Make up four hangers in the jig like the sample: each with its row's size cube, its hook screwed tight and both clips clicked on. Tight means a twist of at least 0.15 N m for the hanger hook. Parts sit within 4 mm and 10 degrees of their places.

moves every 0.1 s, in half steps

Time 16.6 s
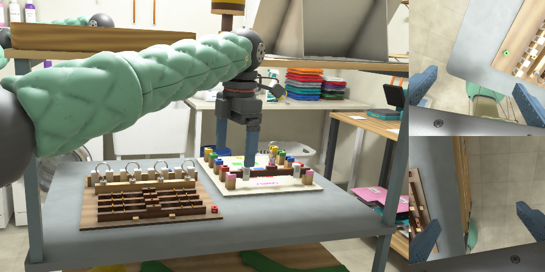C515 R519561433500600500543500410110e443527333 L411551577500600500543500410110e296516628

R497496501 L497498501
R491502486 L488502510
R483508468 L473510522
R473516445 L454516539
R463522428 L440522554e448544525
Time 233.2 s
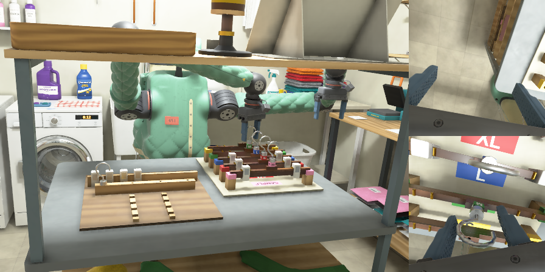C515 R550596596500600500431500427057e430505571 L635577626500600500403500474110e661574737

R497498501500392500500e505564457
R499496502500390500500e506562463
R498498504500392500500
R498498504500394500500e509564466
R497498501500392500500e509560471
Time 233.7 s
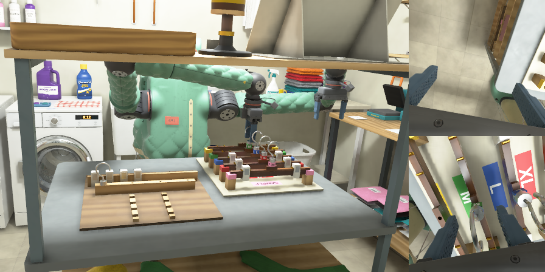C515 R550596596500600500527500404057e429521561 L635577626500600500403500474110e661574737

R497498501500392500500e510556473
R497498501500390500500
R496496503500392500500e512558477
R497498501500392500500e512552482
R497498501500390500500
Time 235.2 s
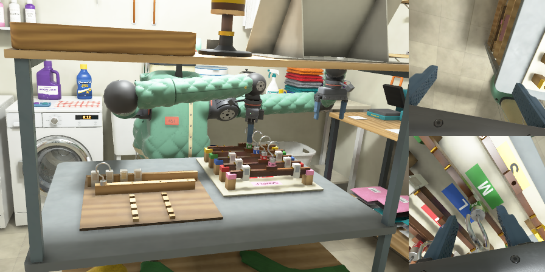C515 R549596595500600500513500599057e432551550 L635577625500600500403500474110e661574737

hold
hold
R497498501501502498460
R497498501501506498460
R497496501500514500460
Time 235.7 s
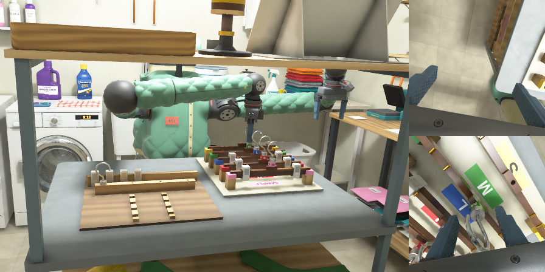C515 R549596595500600500516499599042e432551550 L635577626500600500403500474110e661574737

R499496502500526500460
R499498502500546500469e506482506
R497498501500566500500
R496494503500584500500
R496496503500598500500e504472509
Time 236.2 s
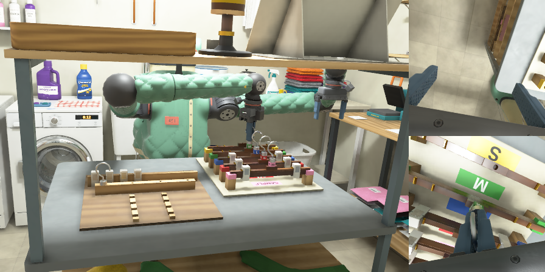C515 R550596596500600501569500573004e431546551 L635577626500600500404500474110e661574737

R497496501500602500500
R497496501500604500500e505466512
R496496503500602500500
R498496504500604500500e506462514
R497496501500604500500
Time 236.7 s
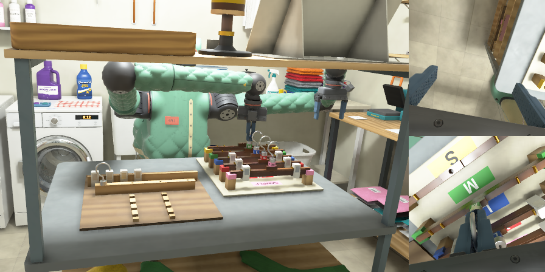C515 R550596596500600500598500483004e430535555 L635577626500600500403500474110e661574737

R497496501500602500500e507460517
R497496501500604500500
R498496504500604500500e509458521
R497496501500602500500
R497496501500604500500e509456525
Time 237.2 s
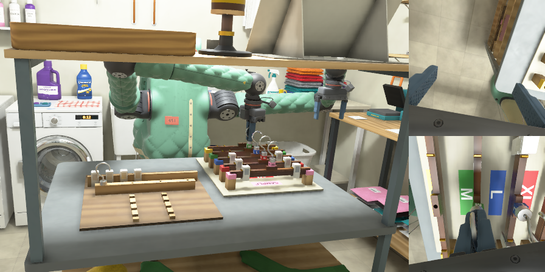C515 R550596596500600500539500408004e429522561 L635577626500600500403500474110e661574737

R497496501500606500500
R497496501500602500500e514452530
R497496501500604500500
R498496504500604500500e516450534
R499496502500606500500
